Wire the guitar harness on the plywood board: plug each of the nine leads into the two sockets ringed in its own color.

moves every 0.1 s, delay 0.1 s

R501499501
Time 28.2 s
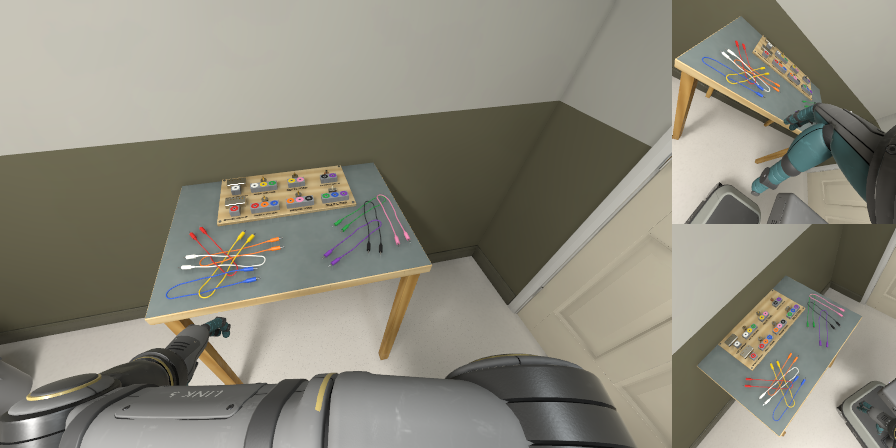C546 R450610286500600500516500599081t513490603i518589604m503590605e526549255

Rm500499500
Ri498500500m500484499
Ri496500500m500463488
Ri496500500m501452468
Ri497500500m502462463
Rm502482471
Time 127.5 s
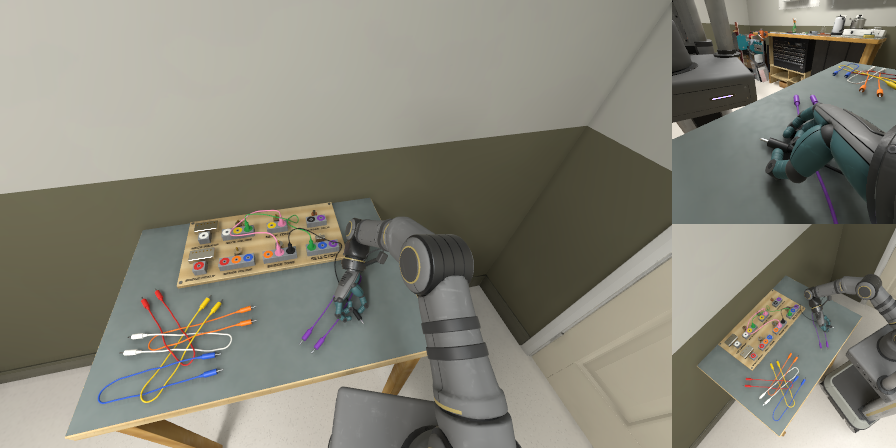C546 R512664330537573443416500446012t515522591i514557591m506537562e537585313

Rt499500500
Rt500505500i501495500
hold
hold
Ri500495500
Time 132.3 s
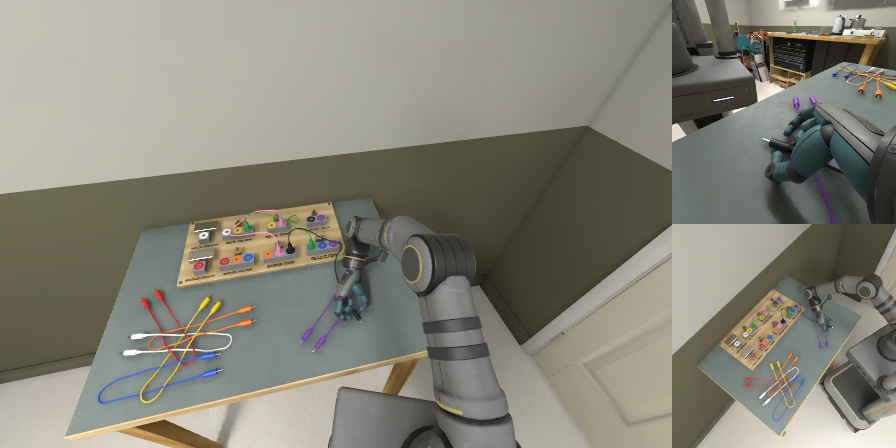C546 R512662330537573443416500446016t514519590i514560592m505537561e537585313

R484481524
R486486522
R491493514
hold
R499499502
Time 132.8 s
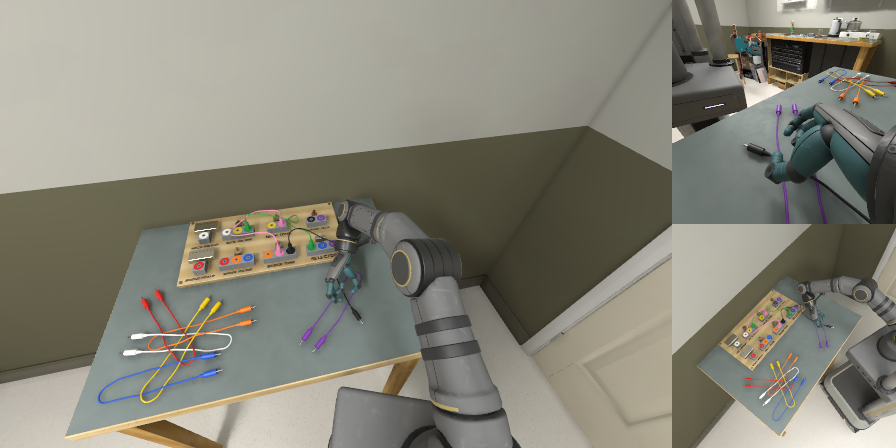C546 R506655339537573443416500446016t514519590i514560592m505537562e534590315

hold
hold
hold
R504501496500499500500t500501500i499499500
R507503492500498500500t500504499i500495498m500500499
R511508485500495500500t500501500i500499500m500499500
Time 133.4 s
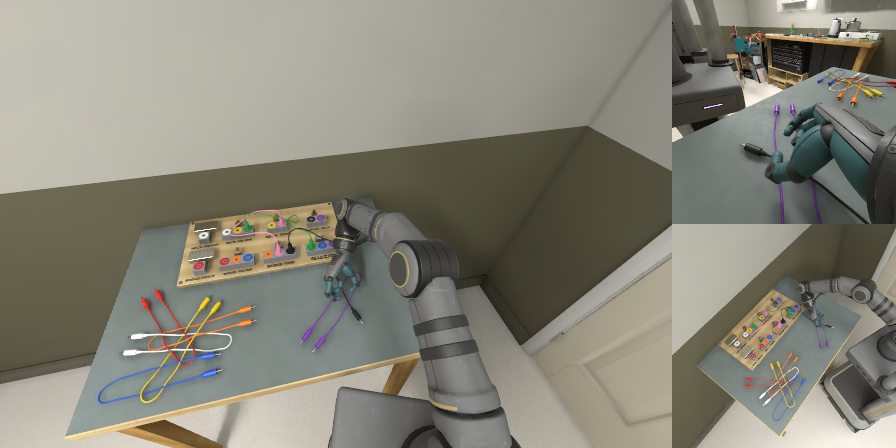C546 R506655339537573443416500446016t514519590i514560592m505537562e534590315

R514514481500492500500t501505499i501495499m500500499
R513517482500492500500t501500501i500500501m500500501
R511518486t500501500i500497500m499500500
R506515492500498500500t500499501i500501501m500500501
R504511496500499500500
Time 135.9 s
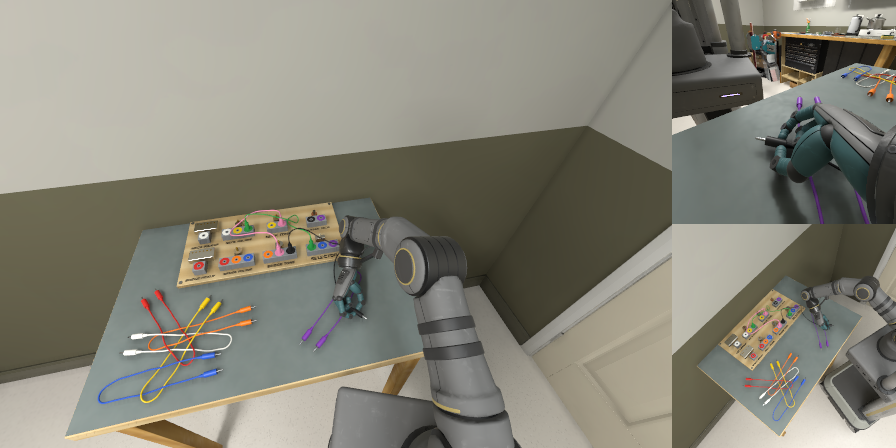C546 R512662331542573447422500438001t513528590i518547592m505537557e535587314

R501479500
R501481500m500500498
Rm500500498
R501495500
hold
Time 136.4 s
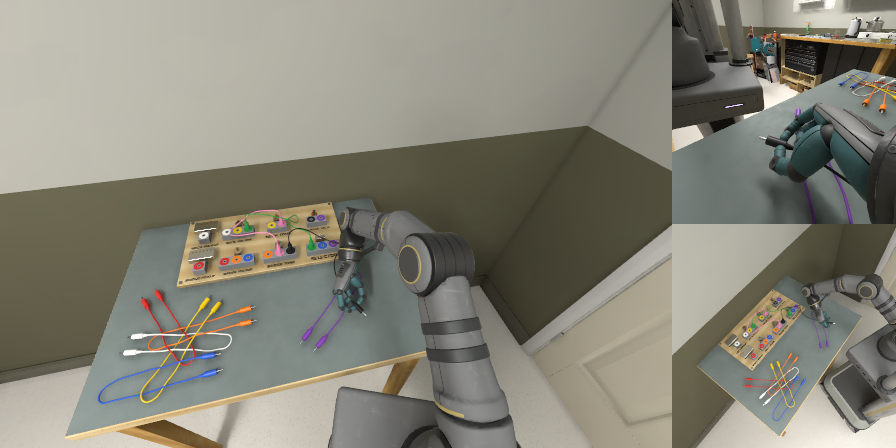C546 R512655331542573447422500438002t514528590i516547592m505537554e536583312

hold
hold
R501504500
R501508500
R501515500
R501519500
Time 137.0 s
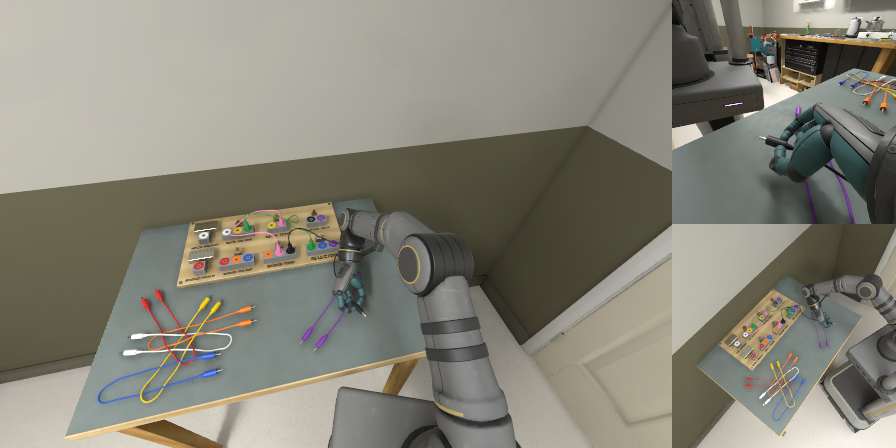C546 R512657331542573447422500438002t514528590i515547592m505537553e536584312

R501518500
R501513500
Rt500505498i501494497
hold
hold
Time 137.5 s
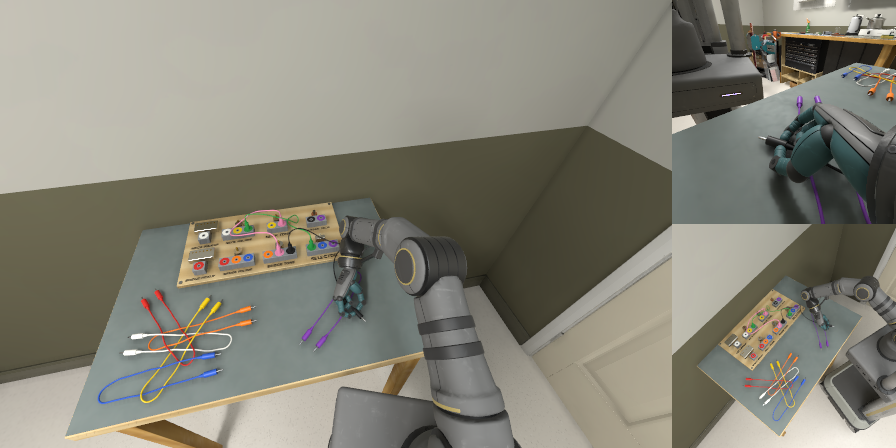C546 R512663331542573447422500438002t513528590i515547592m505537553e535588314

R500500499
hold
Rt500504499i501495498
Rt500501499i500498499
Rt500499500i500501500
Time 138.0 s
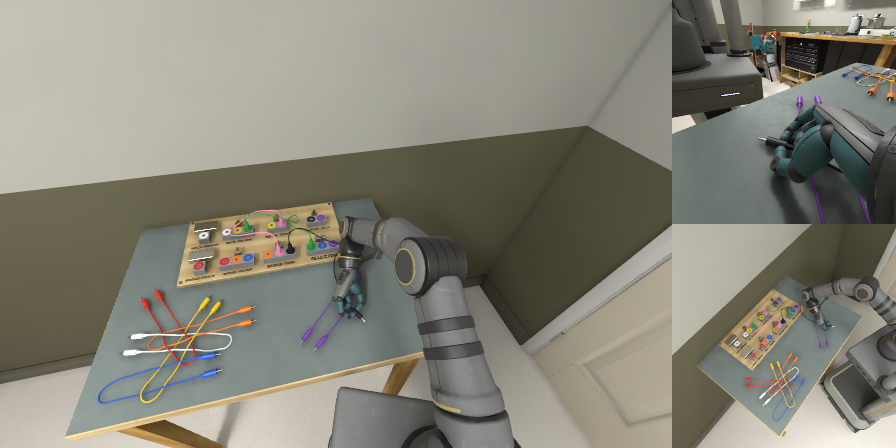C546 R512663331542573447422500438002t513528590i515547592m505537553e535588314

hold
Rt501498500i500502500
Rt500497500i500502500
Rt500494500i499507499m500500501
Rt500492501i499510499m500499505
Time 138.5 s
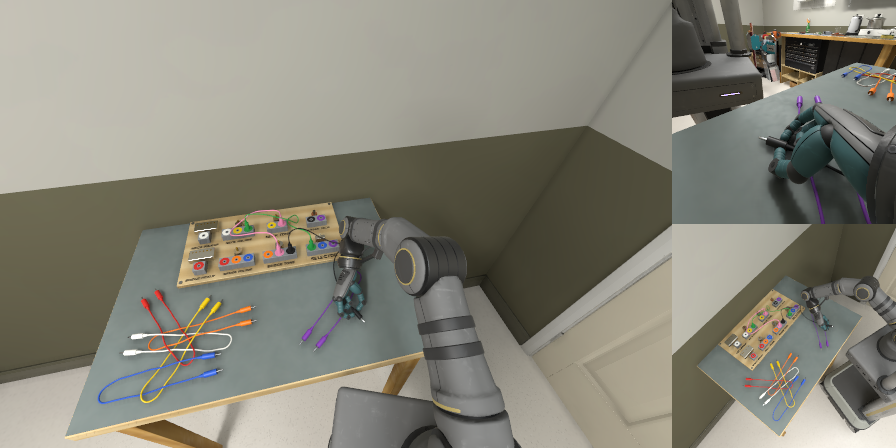C546 R512663331542573447422500438007t513524590i515550592m505537553e535588314

Rt501495500m500500505
Rt501498500m500500505
R501498501m500500505
R500493502
R497486505m500500503
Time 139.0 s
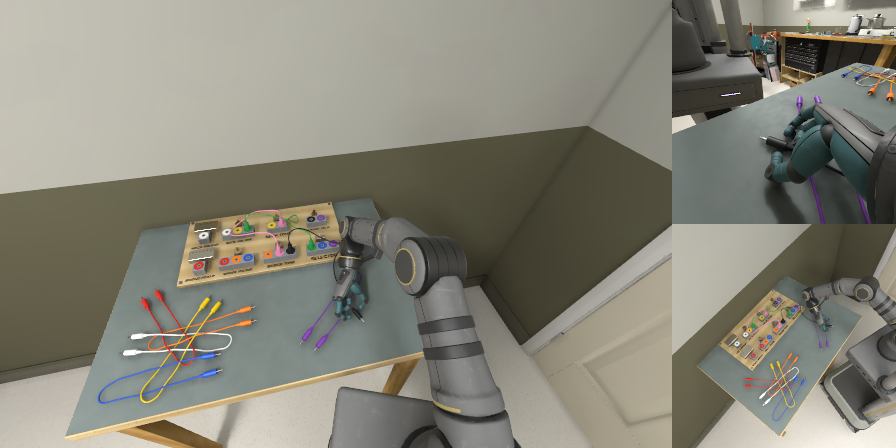C546 R512663331542573447422500438016t514519590i514559591m505537560e535588314

R490481513
R483479521
R483484522
R486490517
R493495509
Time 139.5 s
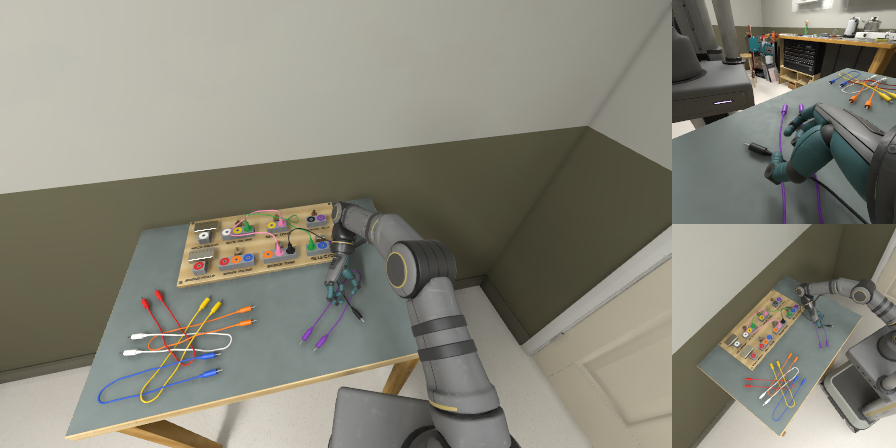C546 R506656338542573447422500438016t514519590i514559591m505537562e532591315

hold
R500499501
hold
R501500500
Rt501503500i500497500
R503500498t500502500i500498500
R505502494t501506499i501495499m500500498
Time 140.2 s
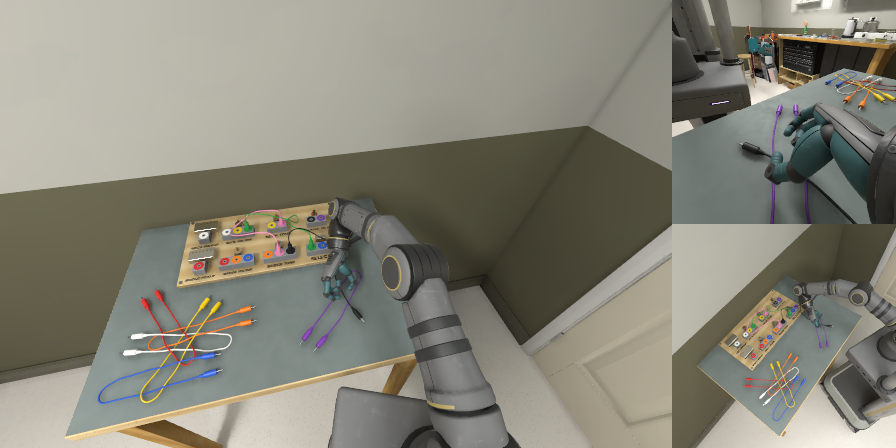C546 R505655340542573447422500438016t514519590i514559591m505537562e531594316

R509504489500501500500t500500499i500499500m500500501
R512507484500502500500t500504499i500496499m500500499
R514510482500503500500t500499501i500501501m500500501
R514512482500504500500
R511514485i500502501
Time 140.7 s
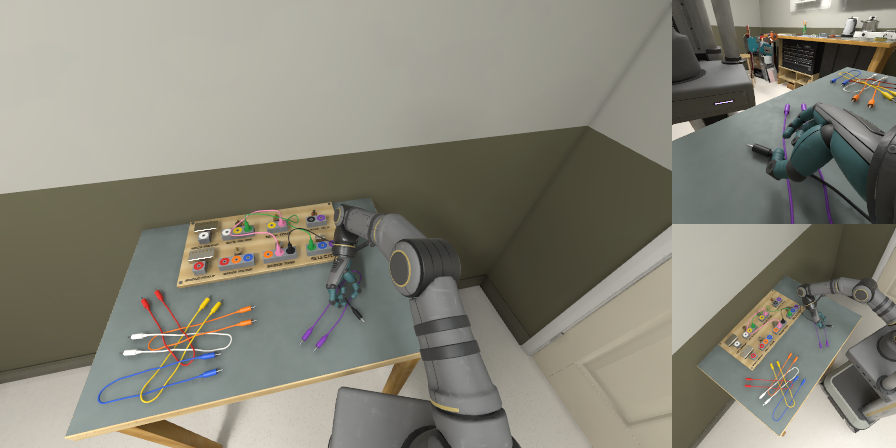C546 R508658335542573446420500439010t514523590i515555591m505537562e534588314

R508515489t500499500e502496499
R505513493e499500500
R503509497
R502505499
hold
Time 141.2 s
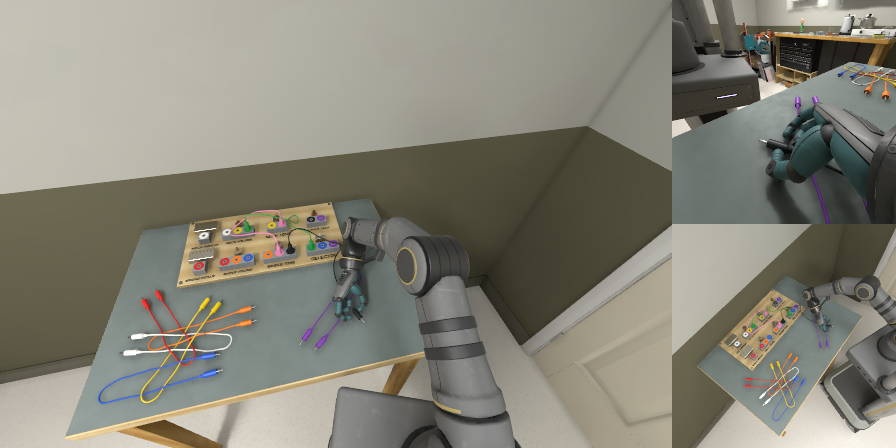C546 R511663330540573445419500442012t514522591i515557592m505537562e535587314

hold
Ri500499500
Rt500505500i500495500
hold
Ri500495500
Ri501495500
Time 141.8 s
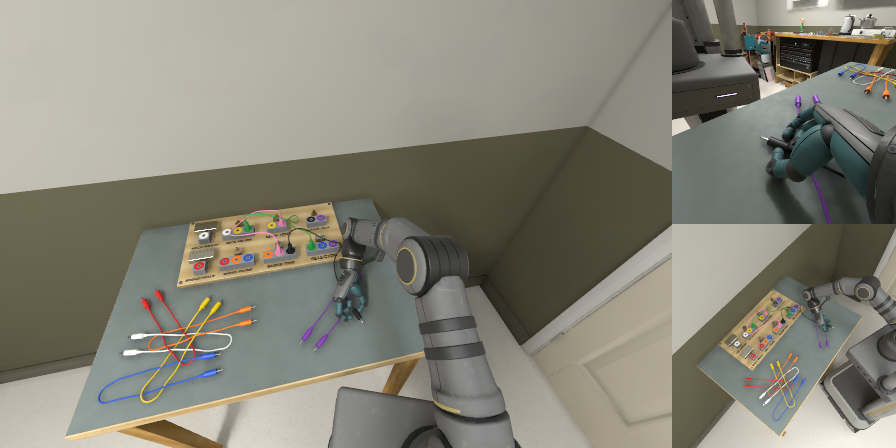C546 R512664330540573445419500441008t515525590i515553592m505537562e535587314

Ri501495500
Rt500502500i501495500
Rt500500499i500498499
Rt500505498i501494497m500500498
Rt501510495i502490494m500500497
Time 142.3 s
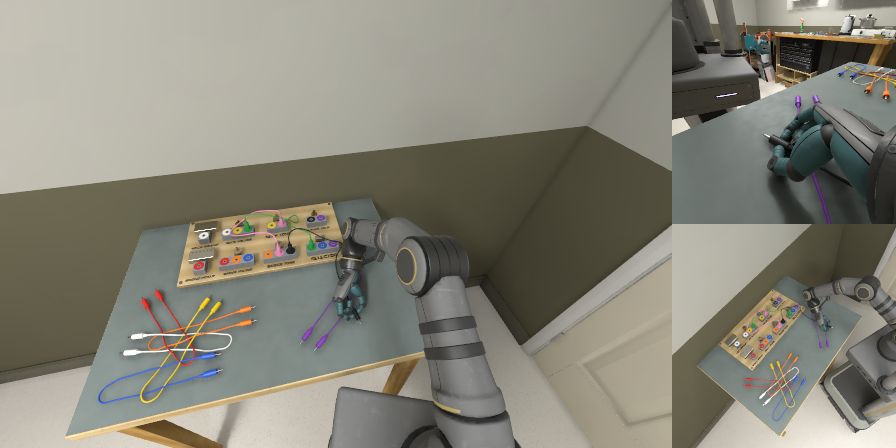C546 R512664330540573445419500441004t515527590i516549592m505537562e536587314

Rt501511495i502489494
Rm500500497
Rt501511496
R501499500m500500497
R502496500i500490494
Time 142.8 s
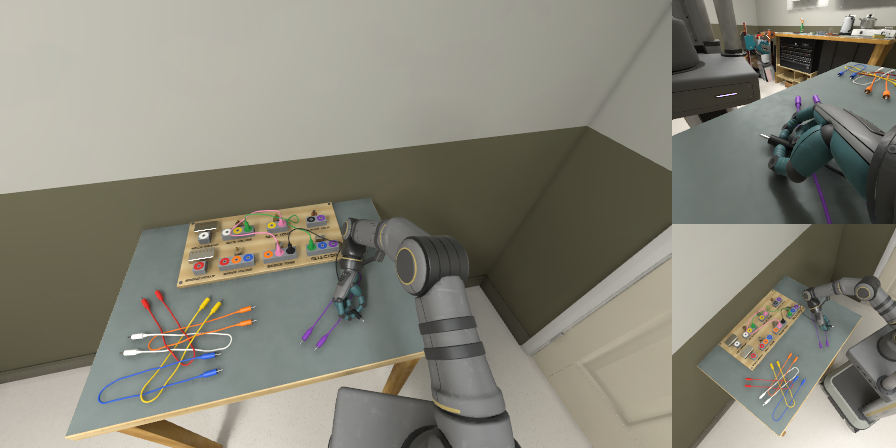C546 R512664330540573445419500441002t515528589i518547591m505538559e536587314

R502491500
R502486500t501509496i500491495m500500498
R501482500t501506498i501494497m500500498
R500479501t501504499i501495498m500500498
R500482500m500500498
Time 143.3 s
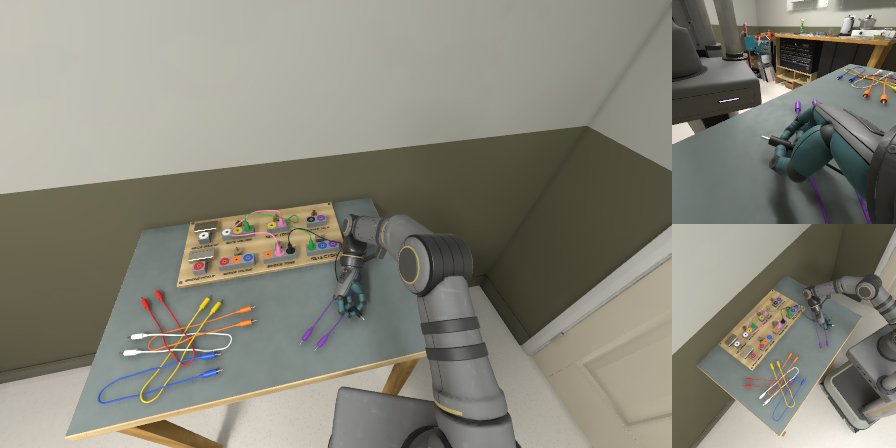C546 R512661330540573445419500441002t514528590i515547592m505538556e536584313

R501489500m500500498
Rt501505498
R501499500
hold
hold
R499495504501501501500
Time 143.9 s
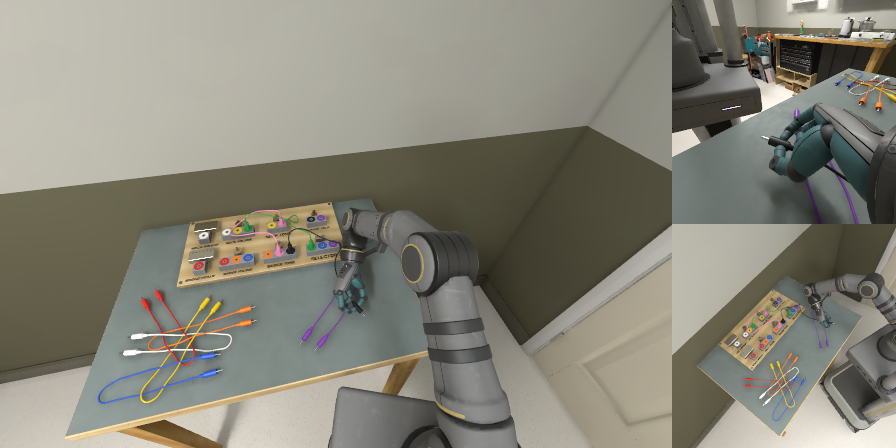C546 R512655330540573445419500441002t514528590i516547592m505538553e536582312

R497488509503501502500
R492476521508502504500
R486465535514503506500
R481458547521504509500
R478458555527505512500t501506498i501494497
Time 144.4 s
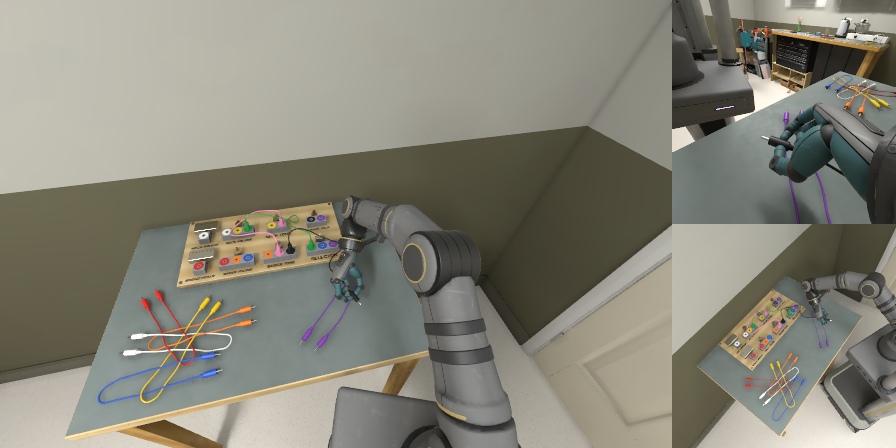C546 R509649337536579450418502443002t514528590i516547592m505538553e536580311

R476462559531506515500t501507497i501493496
R476468561534507516500t501508496i501492495
R476477561536508517500t502509496i502491495
R476484561537508517500t502510496i502490494
R476492561538508517500t502511495i502489493
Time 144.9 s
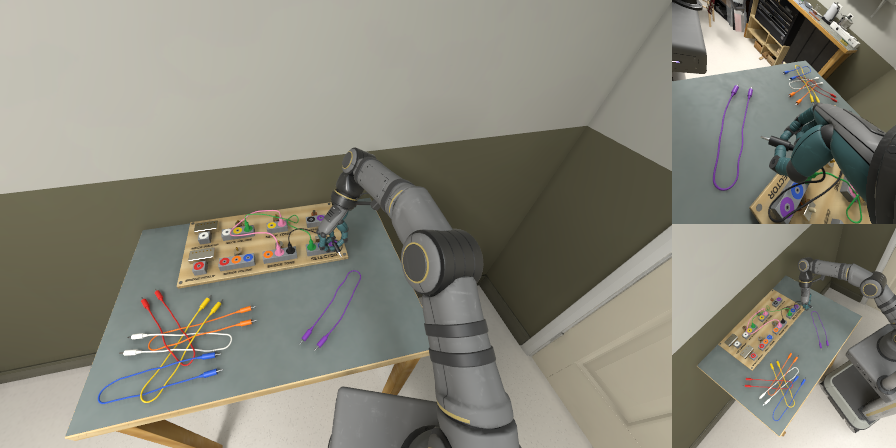C546 R498634364514598490412508454002t514528590i515547592m505538553e536578309

R476497560538508517500
R476504559538508517500
R476510558538508517500
R478517555536508516500
R480523549532507514500
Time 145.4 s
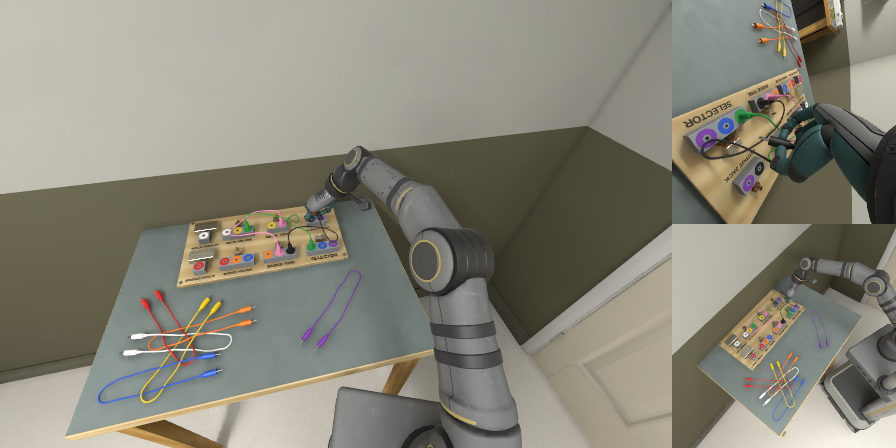C546 R486633392492589544405507469001t513528590i518547592m505538553e539577309

R486527539525506511500
R491530527517504507500
R495527516510503504500
R498521507505501502500
R499513502t504507497i499492496m500500499
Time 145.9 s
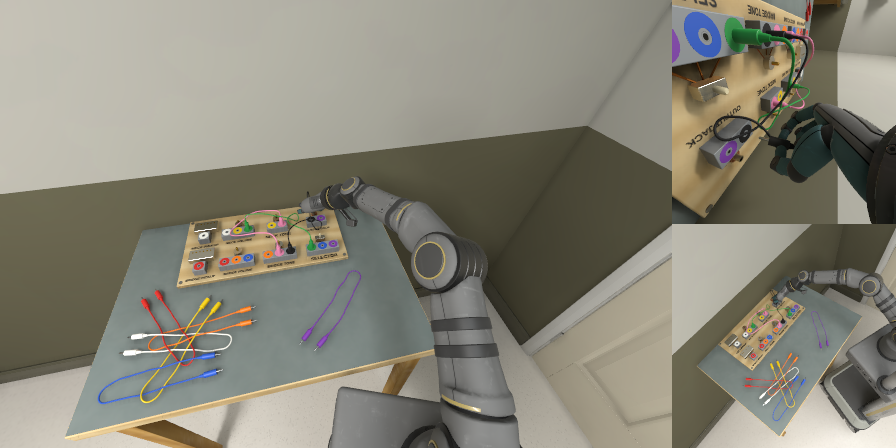C546 R480642409485568572402502478001t513528590i518547592m505538553e542587314

Rt503505498i498495497
Rt502505498
Ri500494497
R501500500
hold
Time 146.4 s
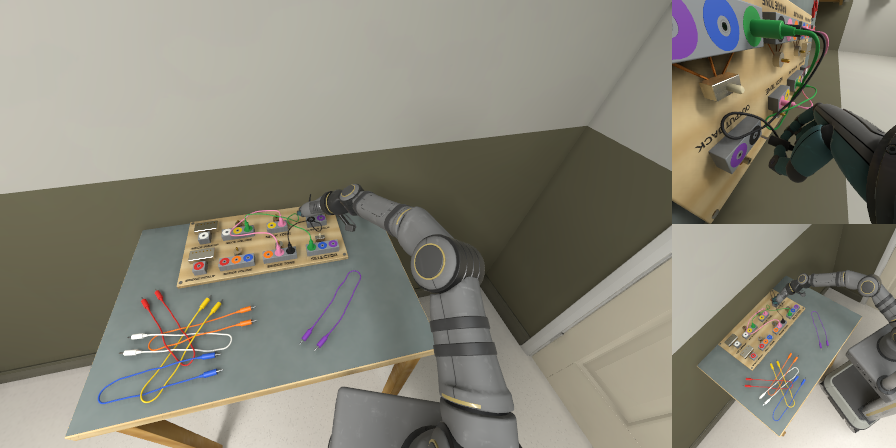C546 R479646410485566574402501479002t514528590i515547592m505538552e543590315

hold
R501501500502501501500
R501503500505502503500
R501504500506502504500
R501503500
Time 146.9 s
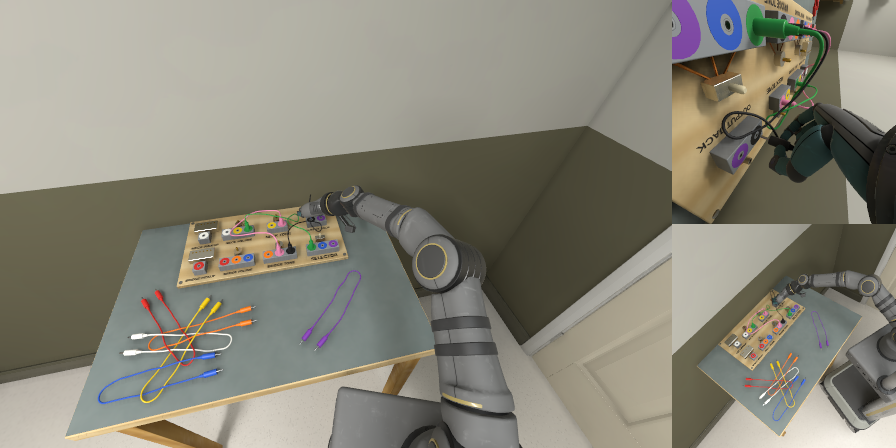C546 R479647410485565575402501479002t514528590i516547592m505538552e544590315

R501503500
R501503499
R501503500
R501502500
hold
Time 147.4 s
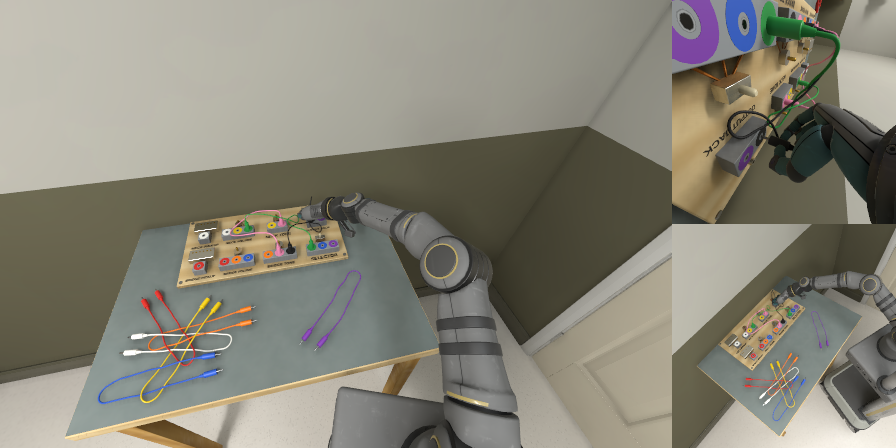C546 R479649410484561578402499481002t514528590i516547592m505538552e547592316

hold
hold
R500501500t501508497i501491495m500500501
R500502500t502511495i502489493
R501505500
R501507500
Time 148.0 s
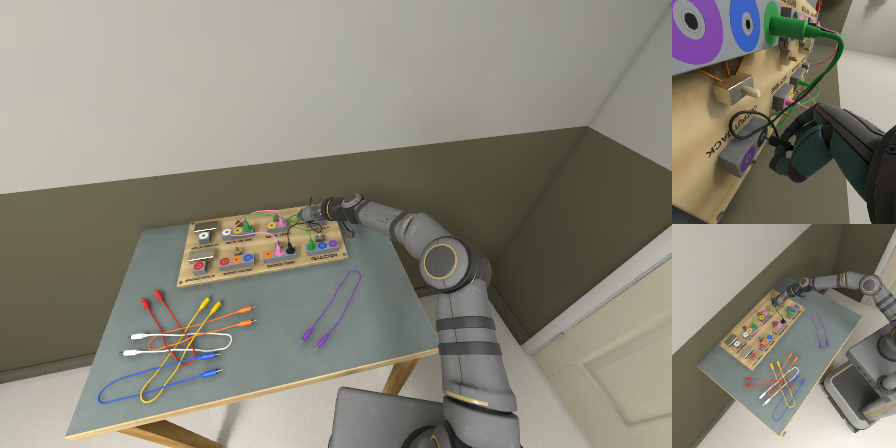C546 R479649411484561578402499481002t514528590i515547592m505538553e547592316

R502508500t502513494i502487492
R502508500t503515492i502485490e498503502
R503510500t504517491i503483488
R503511501t504519489i504481486
R502512501t505521488i505480485
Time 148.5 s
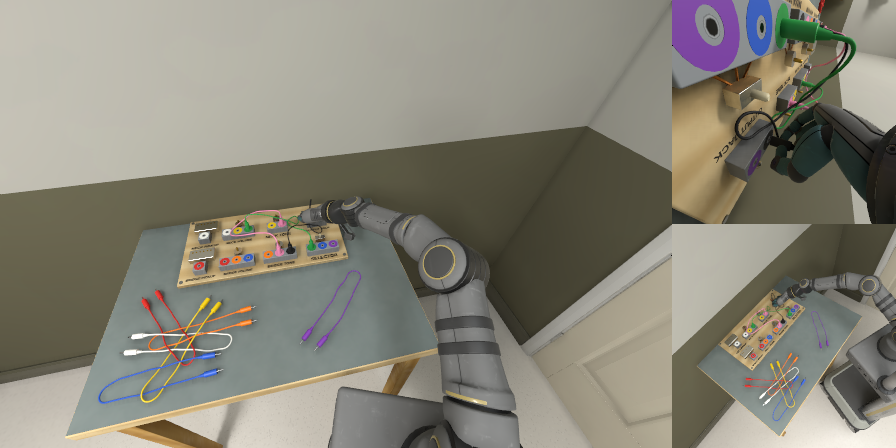C546 R479652411484560578402499481001t513529589i515547592m505538553e547594317

R502511500t505522487i505479484
R502512500
R502511500500499499500
R502507501
R502503501
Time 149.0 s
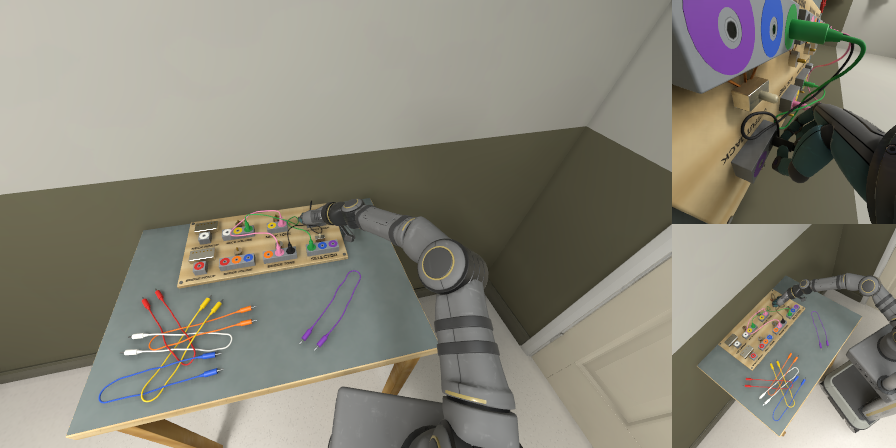C546 R479653411484560578402498481000t511530589i515548592m505538553e547595318

R502502501
hold
hold
R502501500
R502500500t505515492i504485489m500500502
R503497497t503502498i501499496m500499506
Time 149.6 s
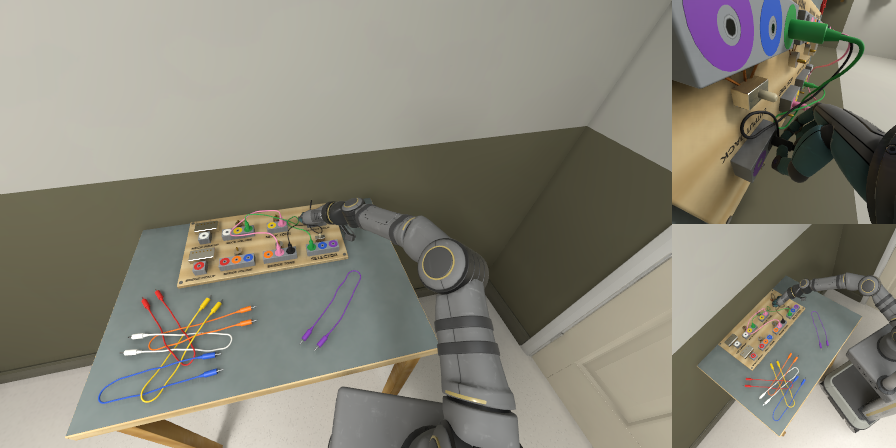C546 R479653411483560578402499480000t512530589i515548592m505538553e547594317

R504492491t502491501i499510499m500499507
R506480480499501500500t501489501i498512499m500500504
R507466470497501501500t500488502i498512500m500500502
R509457463488504503500t500495501i499505501m500500503
R510454460479507505500t500499500
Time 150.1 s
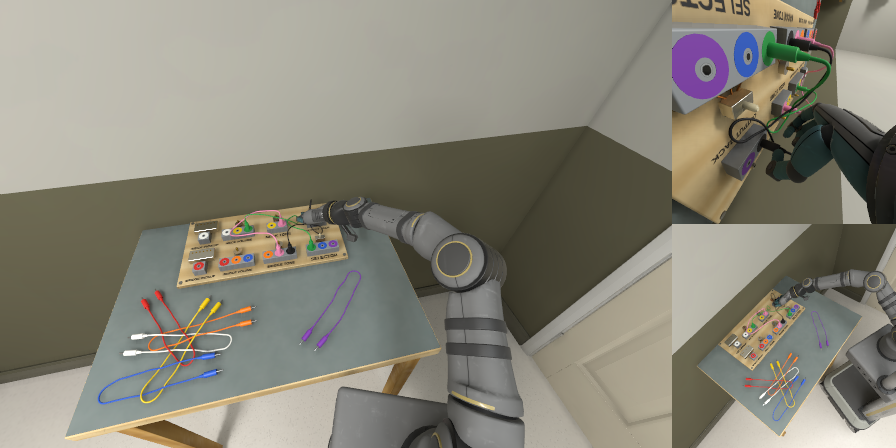C546 R481649406484561578402499481012t514522590i514557591m505537559e552587313

R511455458471510506500i500499500
R512460457467512507500
R513466455465513508500
R514473453463514509500
R514480451462514509500
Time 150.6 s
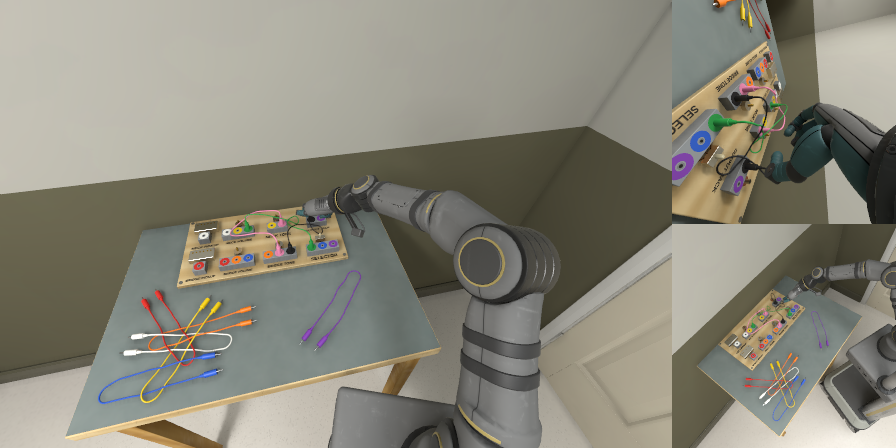C546 R485630386486585550401485499016t514519590i514559591m505537562e548565298

R515486449462514509500
R515493448462513509500
R515500448462513510500
R515508447462513510500
R515516447461514509500
